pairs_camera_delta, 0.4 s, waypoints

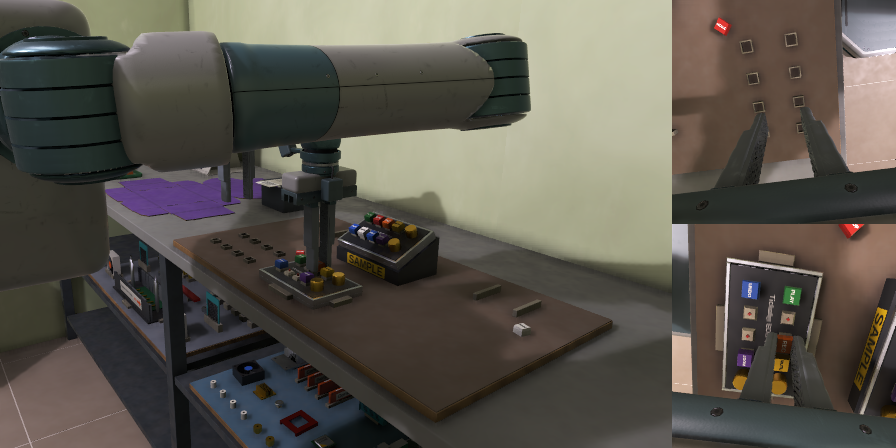R -31 68 986, -2 96 28, 79 -15 59, 18. L -206 -62 1147, -2 96 28, -79 16 -60, 40. Base. Camera 397, 3 -96 -28

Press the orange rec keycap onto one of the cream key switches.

R: position x=-1 y=+12 z=+4 rotation rx=+0.0 ry=-0.1 rz=+0.1 grip=-9 | L: position x=+1 y=+1 z=+1 rotation rx=+0.0 ry=+0.0 rz=+0.1 | base forward=+0 left=+0 turn_left=+0.0
